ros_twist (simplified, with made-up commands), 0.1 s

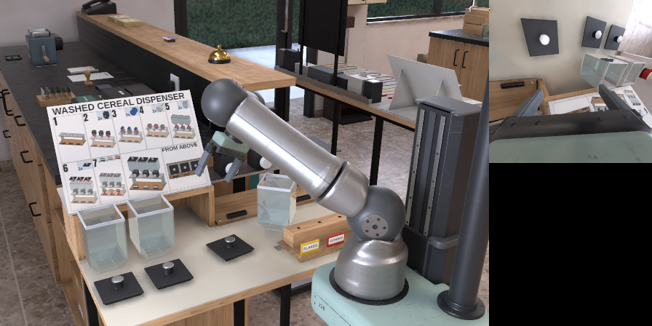R 145 -546 212, 46 -12 -88, 87 23 43, 110. Base. Camera 719 710 809, -44 -82 -38, -88 47 0

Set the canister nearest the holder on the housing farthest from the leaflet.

twist: {linear: {x: -0.200, y: 0.030, z: 0.021}, angular: {x: -0.60, y: 0.08, z: 0.33}}
gripper: {position: 0.110}
cmd_vel: {linear: {x: 0.000, y: 0.000}, angular: {z: 0.00}}
